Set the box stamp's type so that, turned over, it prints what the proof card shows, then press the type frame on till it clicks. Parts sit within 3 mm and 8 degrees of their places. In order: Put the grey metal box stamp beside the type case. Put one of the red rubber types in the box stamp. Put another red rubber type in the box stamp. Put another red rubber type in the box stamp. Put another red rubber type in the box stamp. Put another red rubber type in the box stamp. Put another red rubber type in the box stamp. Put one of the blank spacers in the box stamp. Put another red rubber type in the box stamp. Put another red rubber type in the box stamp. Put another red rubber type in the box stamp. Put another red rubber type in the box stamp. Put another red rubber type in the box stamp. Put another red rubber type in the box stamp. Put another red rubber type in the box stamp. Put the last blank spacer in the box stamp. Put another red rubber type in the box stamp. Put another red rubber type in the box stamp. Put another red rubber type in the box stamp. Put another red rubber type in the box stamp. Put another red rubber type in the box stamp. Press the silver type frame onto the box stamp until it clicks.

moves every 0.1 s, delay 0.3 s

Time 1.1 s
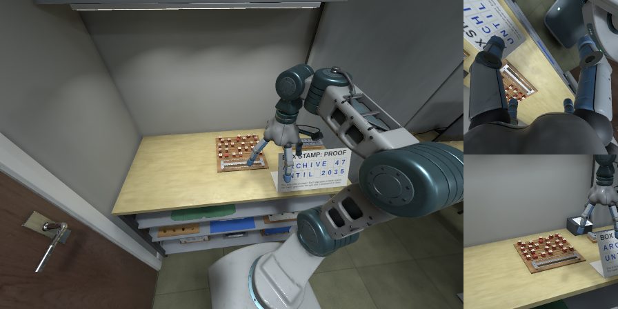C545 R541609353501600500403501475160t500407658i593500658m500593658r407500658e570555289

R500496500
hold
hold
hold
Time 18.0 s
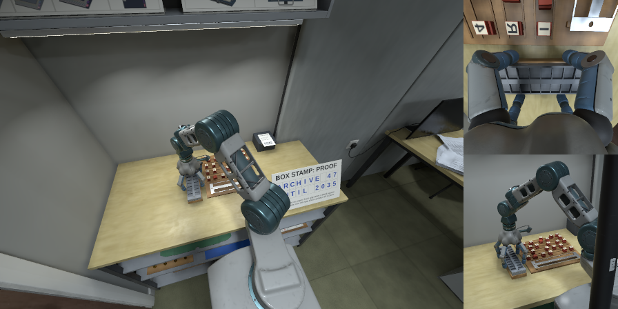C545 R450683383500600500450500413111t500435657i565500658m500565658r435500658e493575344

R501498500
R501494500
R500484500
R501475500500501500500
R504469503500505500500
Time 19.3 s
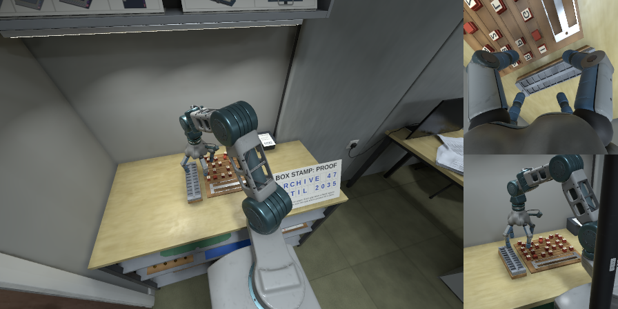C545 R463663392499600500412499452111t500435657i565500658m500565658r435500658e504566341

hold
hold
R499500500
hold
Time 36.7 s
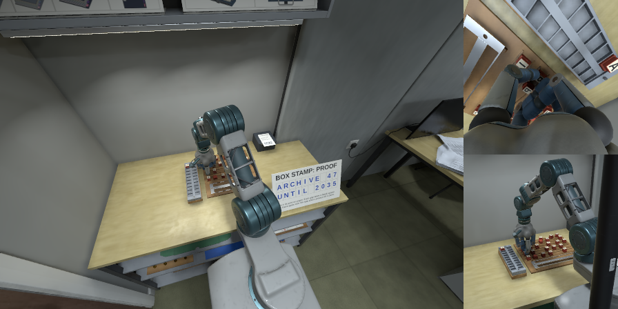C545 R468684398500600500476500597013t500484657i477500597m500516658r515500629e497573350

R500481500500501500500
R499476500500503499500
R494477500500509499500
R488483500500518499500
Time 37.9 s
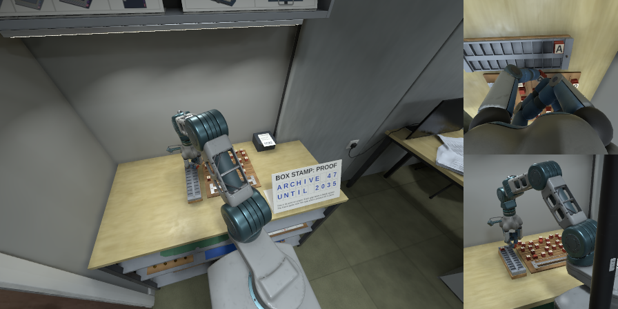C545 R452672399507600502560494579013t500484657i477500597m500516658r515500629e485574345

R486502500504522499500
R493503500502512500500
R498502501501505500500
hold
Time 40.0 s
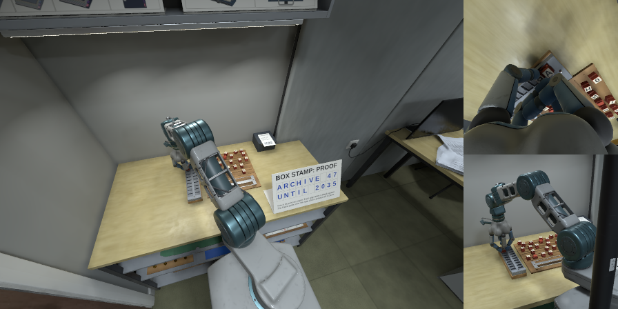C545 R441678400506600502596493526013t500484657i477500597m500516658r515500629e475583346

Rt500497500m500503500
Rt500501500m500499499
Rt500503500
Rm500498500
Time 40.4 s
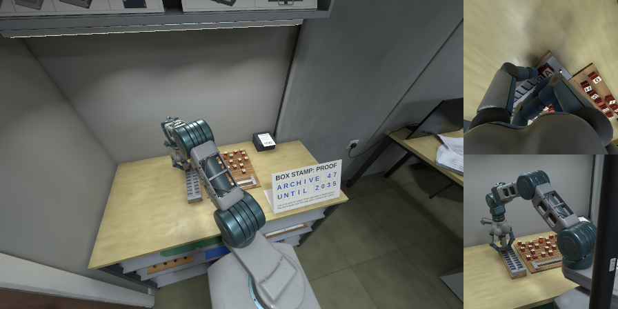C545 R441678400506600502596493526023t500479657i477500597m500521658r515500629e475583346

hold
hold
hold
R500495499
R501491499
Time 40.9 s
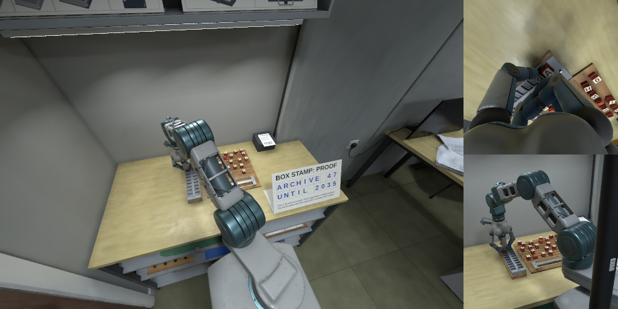C545 R441678400506600502596493526021t500480657i477500597m500520658r515500629e475583346

R503490500500499500500
R508492500499496500500
R520495501499489501500
R535498500499480501500e527483503
R553499500498471501500
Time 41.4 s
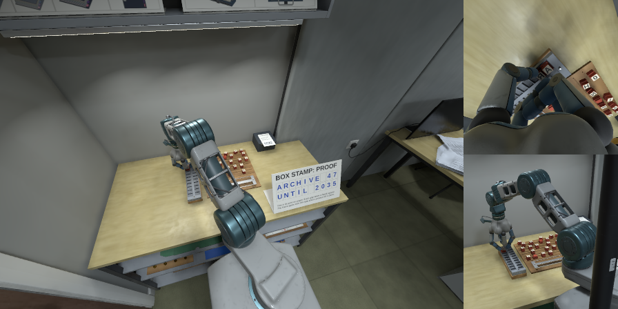C545 R442676400506600502596493527020t500480657i477500597m500520658r515500629e476581345

R566500500497463501500
R574500500497459501500
R577500500498457501500
R578499500498456501500
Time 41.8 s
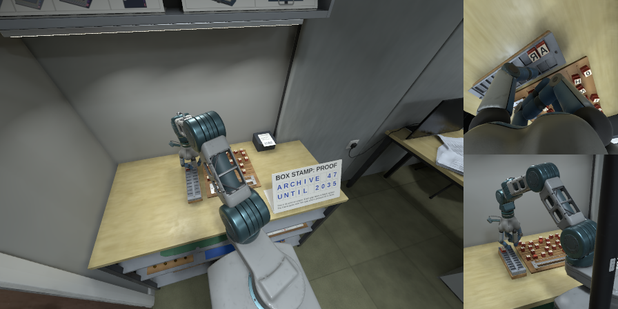C545 R455674400505600502585495552020t500480657i477500597m500520658r515500629e486574345

R577499500498456501500
R573500500498458501500
R566501499498462501500
R551503500499470500500
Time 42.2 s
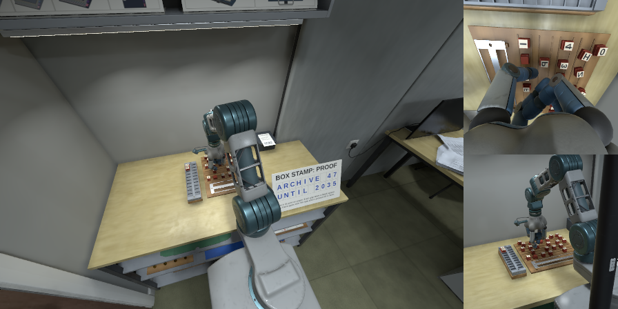C545 R487674400502600501539498592020t500480657i477500597m500520658r515500629e507566345

R536505500500479500500
R520508500500489500500
R508509500500495500500
R502507500
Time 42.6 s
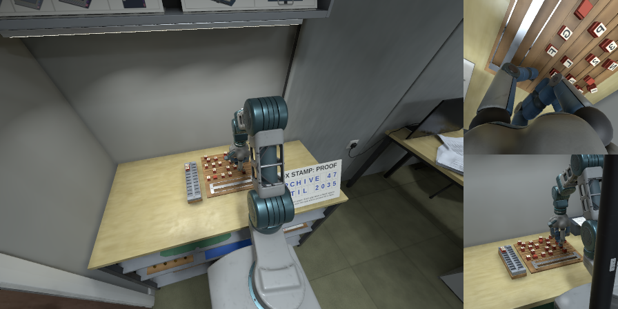C545 R514675400500600500486500599020t500480657i477500597m500520658r515500629e525563345

hold
hold
hold
hold
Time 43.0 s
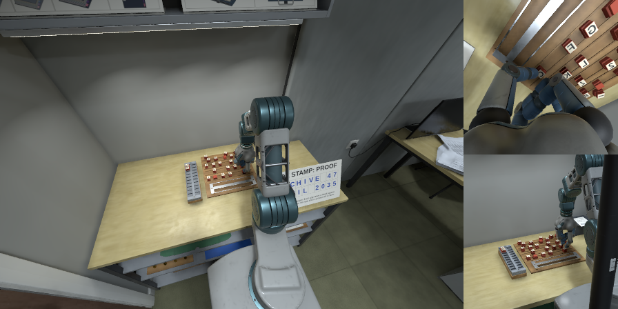C545 R520678400500600500475500597020t500480657i477500597m500520658r515500629e528564347

R499506500
R500512500
R500514500
R500511499
R500506499500499500500
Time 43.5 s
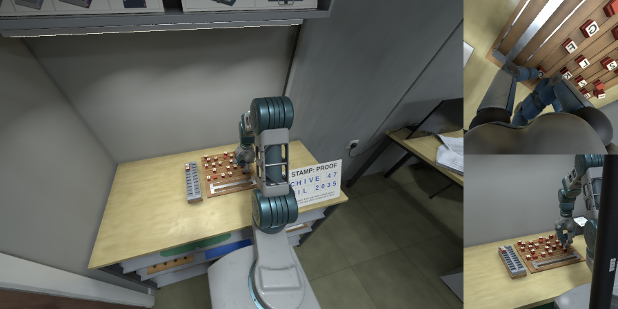C545 R520679400500600500475500597020t500480657i477500597m500520658r515500629e528564348

hold
R500500500500500500500
hold
hold
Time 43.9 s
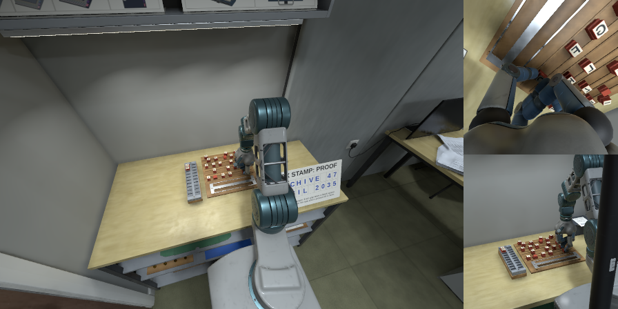C545 R520684400500600500475500597020t500480657i477500597m500520658r515500629e528566350

Rt500504501m500496500
hold
Rt500503500
Rt500502499m500497499
Rt500503498m500495498
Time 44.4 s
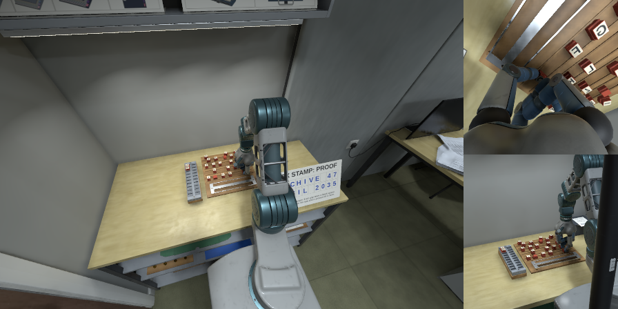C545 R520684400500600500475500597017t500482658i477500597m500518658r515500629e528566350

Rt500504498m500494497
Rt500505498m500493497
Rm500491497
Rt500505499
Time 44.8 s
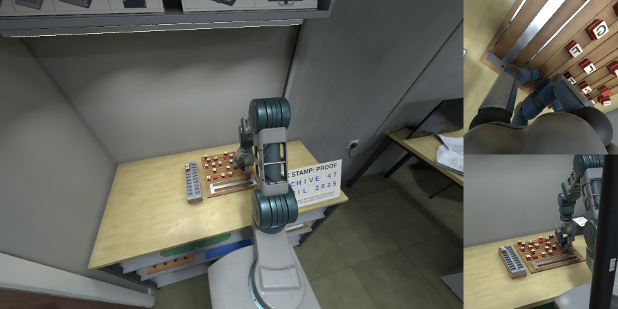C545 R520684400500600500475500597014t500484657i477500597m500517658r515500629e528566350

hold
hold
hold
R500495500
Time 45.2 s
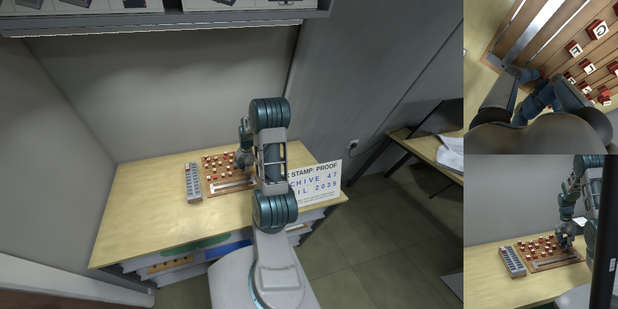C545 R520684400500600500475500597013t500484658i477500597m500516658r515500629e528566350

R500489500
R499481500
R497476500500502500500
R487478500500508499500
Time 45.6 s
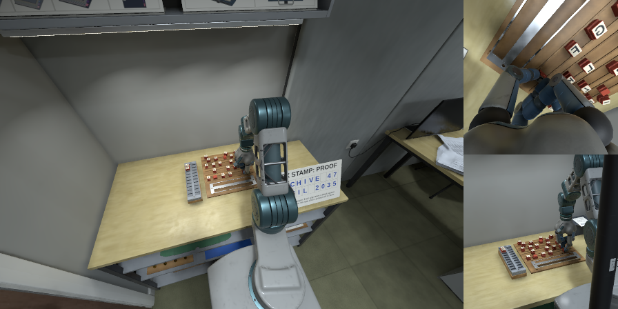C545 R520682400500600500475500597013t500484658i477500597m500516659r515500629e528566350

R475483499500515499500
R458491498500523498500
R445497497501531497500
R433500495502538497500
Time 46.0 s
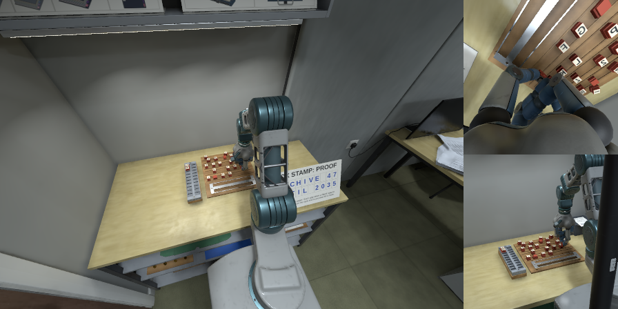C545 R516673400500600501482500598013t500484658i477500597m500516659r515500629e527563345

R426500495503542497500
R424500495503544497500
R424500495504544498500
R426500496505543498500
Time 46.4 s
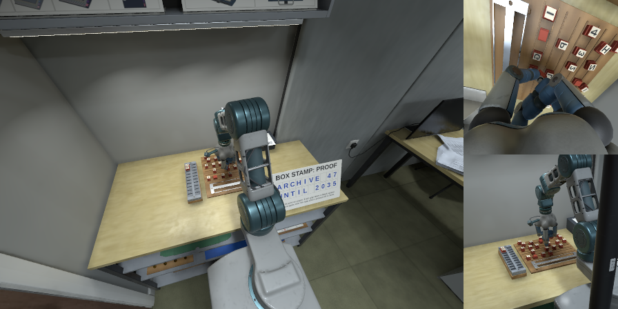C545 R492672398504600501530498595013t500484658i477500597m500516659r515500629e512563343

R429500495505541498500
R440500496505535498500
R454501497504527499500
R471502498503517500500
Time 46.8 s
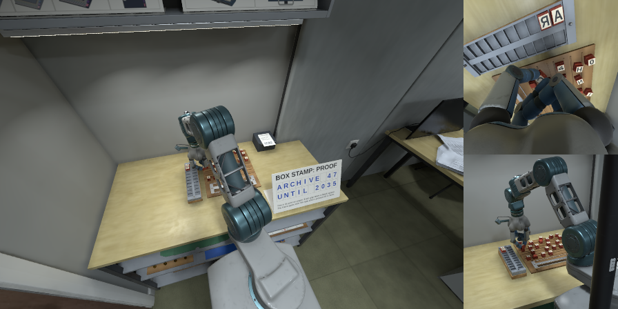C545 R460672396509600502580491559013t500484658i477500597m500516659r515500629e490570342

R485503499502509500500
R494502500
R498501500
R500500500500500501500
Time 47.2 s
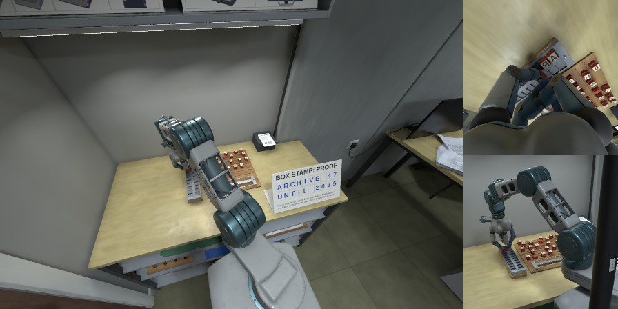C545 R443672395512599503595487528013t500484658i477500597m500516659r515500629e475577341

hold
hold
hold
R500505500501500499500
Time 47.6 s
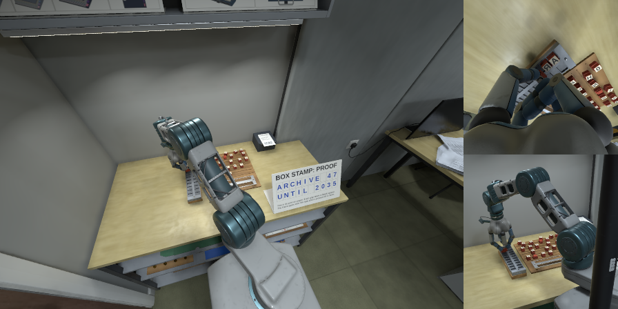C545 R442673395512599503596488526013t500484658i477500597m500516659r515500629e474578341

R500510500501500497500
R498511499
R497509500500500500500
R501506501499500505500
R504505501498500509500
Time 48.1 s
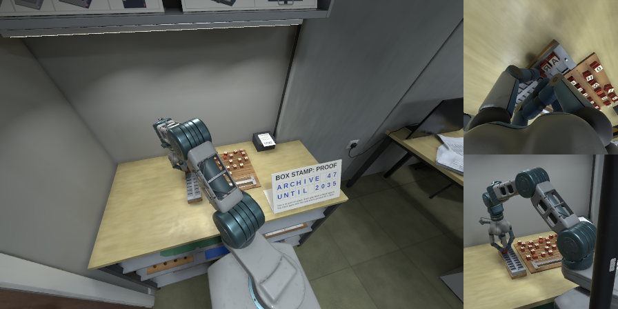C545 R442675395514599504595486526013t500484658i477500597m500516659r515500629e473579341

R504502501498500508500
hold
hold
hold
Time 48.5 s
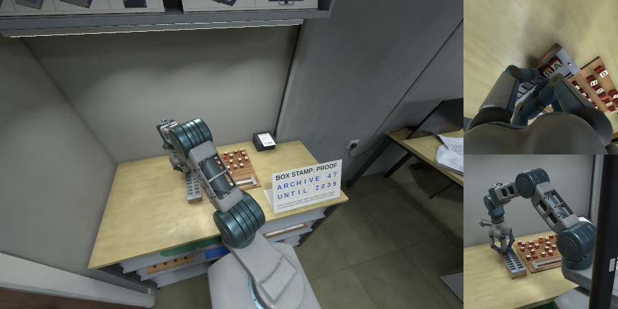C545 R442678395508600502596491526013t500484658i477500597m500516659r515500629e475579342

hold
Rt500489499m500504500
Rt500490498m500506500
Rt500490497m500507500
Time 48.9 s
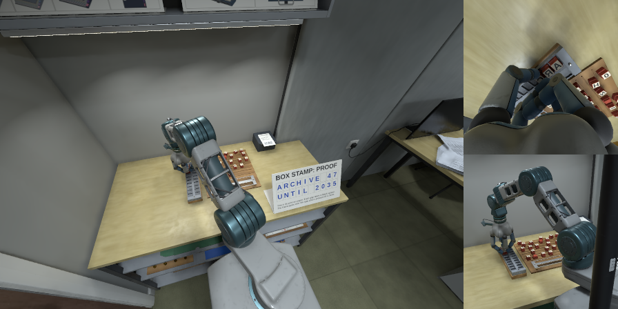C545 R442678395505600502596495527013t500484658i477500597m500516659r515500629e477578343

Rt500498500m500503500
Rt500503501m500499499
Rt500506501
hold
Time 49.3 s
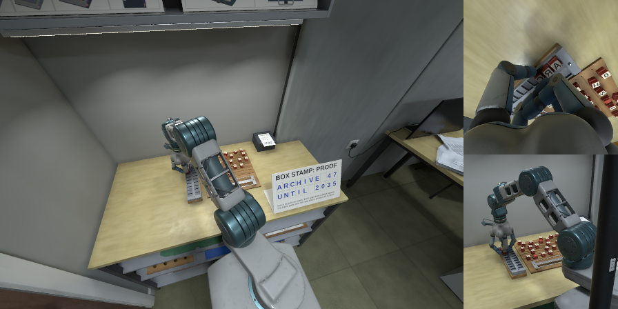C545 R442678395505600501596495527027t500474656i477500597m500521658r515500629e477578343

Rt500503500
hold
hold
hold
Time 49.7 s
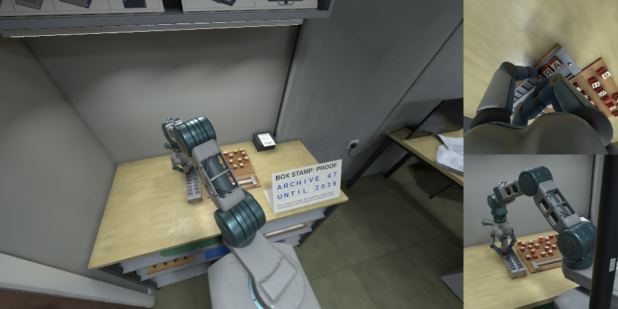C545 R442678395505600501596495527023t500479657i477500597m500520658r515500629e477578343

R500496500
R500492500
R501490501500501500500
R504491503
R511495511500502501500
R519498520500504501500
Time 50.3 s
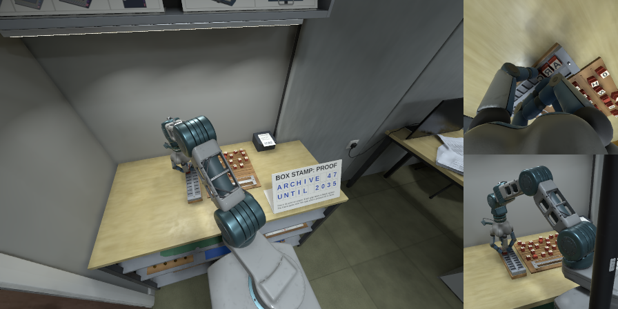C545 R442676395505600502596495527021t500480657i477500597m500520658r515500629e477578342

R529500530499507502500
R536500537499509502500
R540500541500510502500
R538501539500509502500
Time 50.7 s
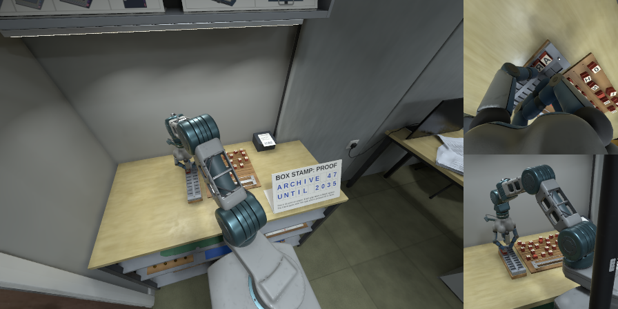C545 R447674399504600502597496523021t500480657i477500597m500520658r515500629e480577345

R530504531500507502500
R521507521500505501500
R511509511500502501500
R504509504
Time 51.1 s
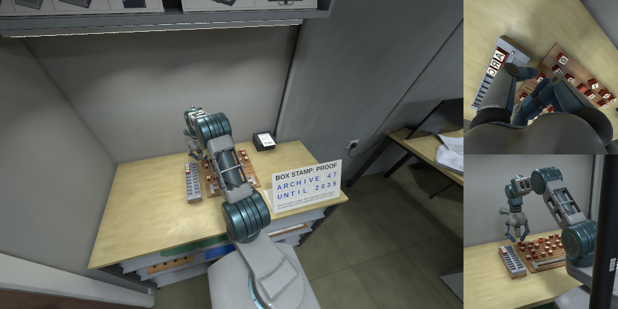C545 R462674415501600500599499510021t500480657i477500597m500520658r515500629e489582355

R501506501
hold
hold
hold
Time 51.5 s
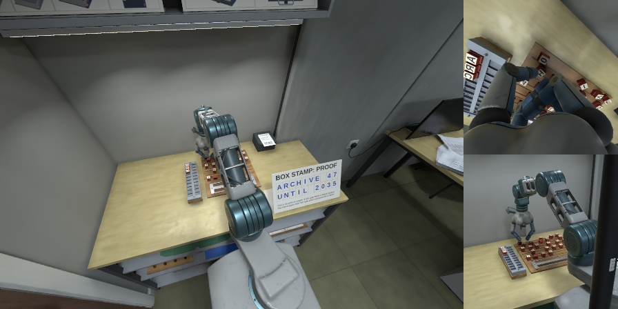C545 R468678421500600499600500506021t500480657i477500597m500520658r515500629e493586359

R499506500500501500500
R499512500
R499513500
R500511500
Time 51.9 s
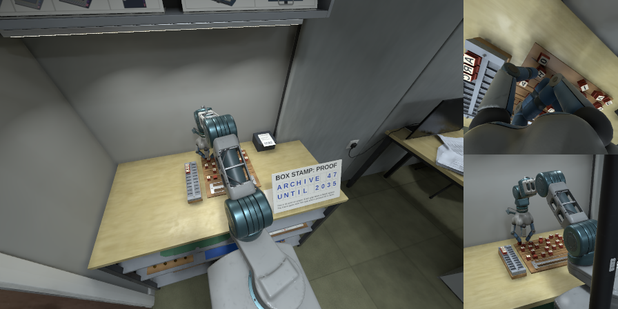C545 R468678421500600500600500506021t500480657i477500597m500520658r515500629e493586359

R500506500
hold
hold
hold
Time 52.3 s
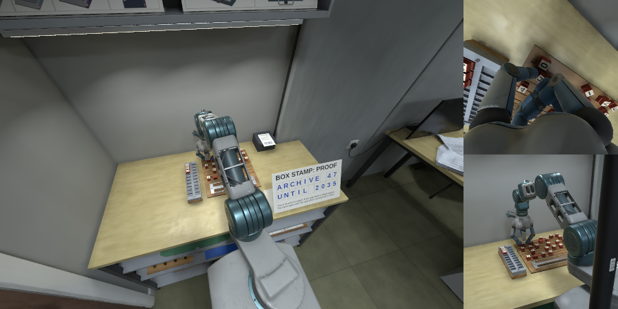C545 R467683421500600500600500505021t500480657i477500597m500520658r515500629e492588360

Rt500504500m500496500
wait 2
Rt500502500m500497499
Rt500503500m500495499
Rt500504500m500494498
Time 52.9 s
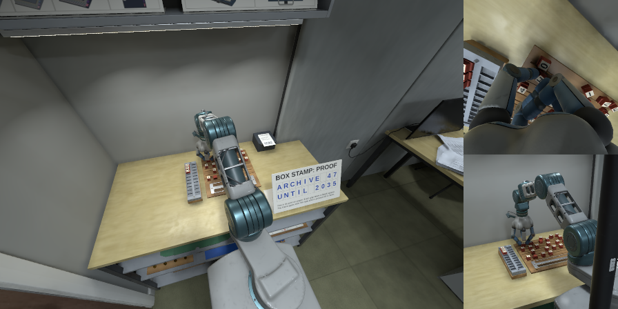C545 R467684421500600500600500505016t500482657i477500597m500518658r515500629e492589361

Rt500505499m500493498
Rm500492497
Rt500505497m500491496
Rm500490495
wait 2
R500495500
R500489500
R500481500
R500476499500499500500
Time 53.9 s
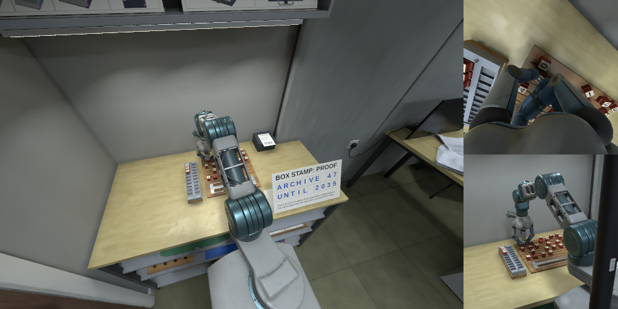C545 R467683421500600500600500505013t500484658i477500597m500516658r515500629e492589361

R499477498500495500500
R498483497500491499500
R496491496500485499500
R495497494500480499500
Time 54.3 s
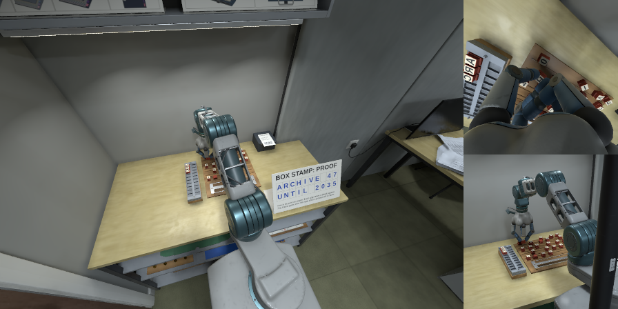C545 R467676421500600500600500506013t500484658i477500597m500516658r515500629e493585359

R493499491500474499500
R492500489500469499500
R491500487499462498500
R490500486499457498500
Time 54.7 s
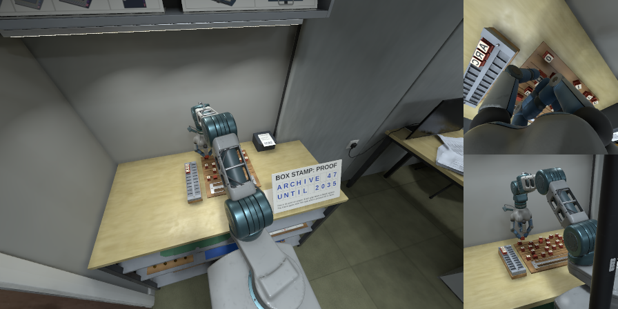C545 R466672419501600500597499526013t500484658i477500597m500516658r515500629e493583357

R488500484499452498500
R487500483498449498500
R487500483498447497500
R487500483497447497500
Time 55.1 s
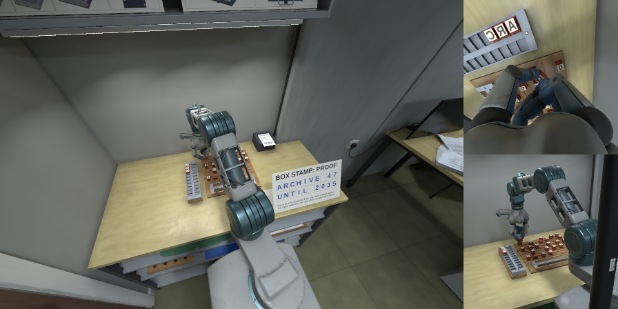C545 R462672414503600501570498571013t500484658i477500597m500516658r515500629e491580354

R486499482497447497500
R487500482497446497500
R487500483497446497500
R487500482496447497500
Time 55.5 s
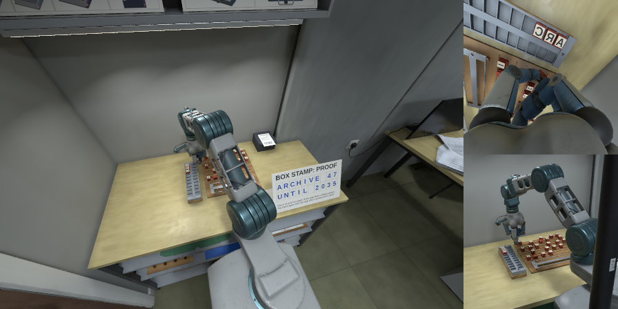C545 R457672407506600501501499600013t500484658i477500597m500516658r515500629e488578350

R487500483495449497500
R488500484495451497500
R489500485496455497500
R490500486496460498500
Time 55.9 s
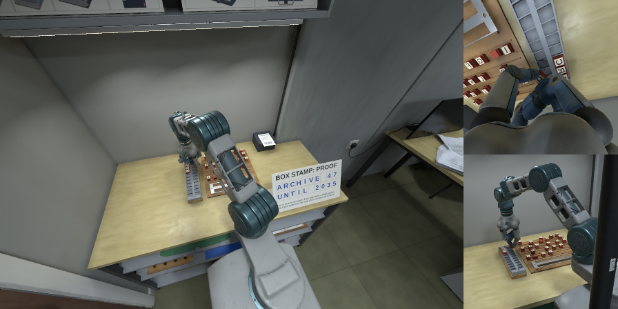C545 R451672399508600502430504572013t500484658i477500597m500516658r515500629e486576346

R492500489497466498500
R493500492497472498500
R494500493498478498500
R496500494498484499500
